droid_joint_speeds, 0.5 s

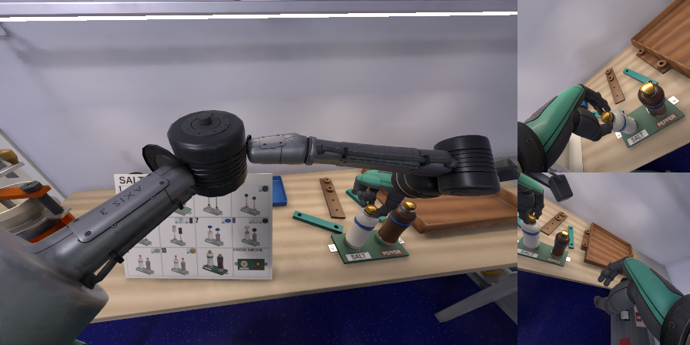R joints 103 116 -76 127 92 -74 13, 342 -445 270, -1 -1 -100, 100 -1 -1, 28, tips 15 25 125, 24 68 125, 7 68 125, -10 40 66, -22 39 60. L joints 100 -12 -93 75 60 -95 102, 461 -184 179, -1 -1 -100, -96 -27 1, 20, tips 15 -29 124, 24 -63 126, 6 -64 125, -10 -40 66, -21 -39 59. Torso joints 289. Base. Camera 123 19 508, 77 19 -61, 22 -98 -2

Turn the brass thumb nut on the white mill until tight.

[0.00, 0.00, 0.00, 0.00, 0.00, 0.00, 0.00, 0.72, 0.000, 0.000, 0.000, 0.000, 0.000, 0.000, 0.000, 0.000, 0.000, 0.000, 0.000, 0.000, 0.000, 0.000, 0.000, 0.00, 0.00, 0.00, 0.00, 0.00, 0.00, 0.00, 0.99, 0.003, -0.031, -0.011, -0.003, 0.015, -0.006, 0.000, 0.012, -0.006, 0.000, 0.000, -0.007, 0.001, 0.000, -0.007, 0.000, 0.000, 0.000, 0.000]
